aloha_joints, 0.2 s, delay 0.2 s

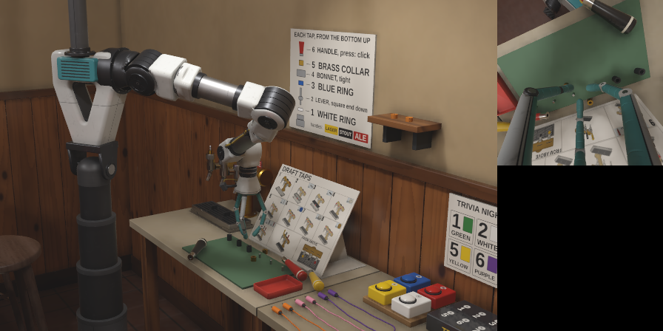R joints 25 80 -72 127 51 -61 48, 317 -382 91, 0 0 -100, 99 13 0, 29, tips 0 -21 200, 18 10 200, -18 10 200. Torso joints 528. Base. Camera -1596 -1310 882, 87 42 -25, 43 -90 0
[0.443, 1.394, -1.263, 2.212, 0.884, -1.071, 0.840, 0.17, 0.000, -0.021, 0.200, 0.018, 0.010, 0.200, -0.018, 0.010, 0.200, 0.528, 0.000, 0.000, 0.000]

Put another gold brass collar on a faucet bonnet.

[0.372, 1.453, -1.294, 2.176, 0.833, -0.947, 0.853, 0.17, 0.000, -0.021, 0.200, 0.017, 0.011, 0.200, -0.018, 0.010, 0.200, 0.528, 0.000, 0.000, 0.000]
